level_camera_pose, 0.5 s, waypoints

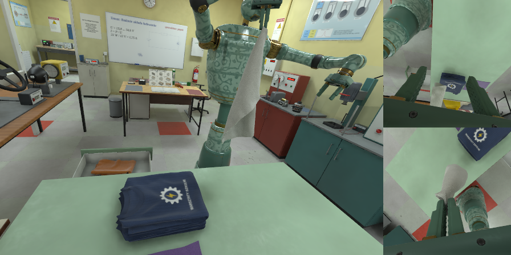R 282 -123 812, 6 97 -23, -96 12 25, 5. L 763 139 930, -44 89 -12, 21 -2 -98, 67. Base. Camera 1459, 5 41 91, 99 -13 0
R570469453506597477404512525005 L691535483456589488521498402067 B500500500

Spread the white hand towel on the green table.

R595465462506598479404511524007 L692546482441579484521496402067
